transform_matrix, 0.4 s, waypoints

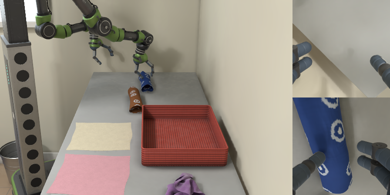R 619 -78 877, 31 -15 -94, 84 -42 34, 44, tips 0 -31 145, 12 30 146, -12 30 147. L 469 236 925, 47 -24 -85, -88 -7 -47, 82, tips 0 50 146, 12 -49 147, -12 -49 147. Base. Camera -360 -2001 1587, 42 83 -37, 89 -45 0
right matrix: 0.448 0.840 0.305 0.619 0.894 -0.421 -0.153 -0.078 0.000 0.341 -0.940 0.877; gripper: 0.044; thumb: 0.000 -0.031 0.145; index: 0.012 0.030 0.146; middle: -0.012 0.030 0.147
left matrix: -0.051 -0.881 0.470 0.469 -0.969 -0.071 -0.238 0.236 0.243 -0.467 -0.850 0.925; gripper: 0.082; thumb: 0.000 0.050 0.146; index: 0.012 -0.049 0.147; middle: -0.012 -0.049 0.147
base: 0.000 0.000 0.000

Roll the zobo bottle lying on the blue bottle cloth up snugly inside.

right matrix: 0.448 0.841 0.303 0.623 0.894 -0.422 -0.152 -0.080 0.000 0.339 -0.941 0.877; thumb: 0.000 -0.032 0.145
left matrix: -0.051 -0.881 0.470 0.469 -0.969 -0.071 -0.239 0.236 0.244 -0.467 -0.850 0.925
